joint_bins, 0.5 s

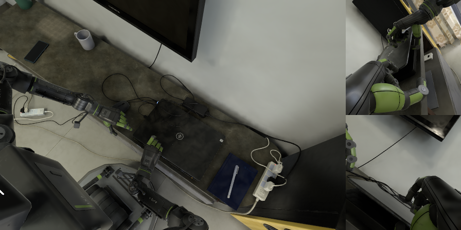R joints 43 26 -115 100 -59 -76 118, 394 9 41, 68 29 -67, 62 26 74, 24, tips 16 20 106, 17 74 108, 6 44 74, -10 40 66, -21 39 59. L joints 54 66 -108 102 8 18 40, 345 192 23, 14 -35 -93, -36 85 -37, 29, tips 60 -49 106, 17 -115 114, 4 -69 120, -11 -47 99, -21 -39 77. Torso joints 227. Camera 257 -230 1029, 28 25 -93, 67 -74 0

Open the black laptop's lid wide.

128 128 128 128 128 128 128 68 128 128 128 128 128 128 128 128 128 128 128 128 128 128 128 128 128 128 128 128 128 128 61 119 112 120 133 131 131 128 129 129 127 95 120 119 85 121 128
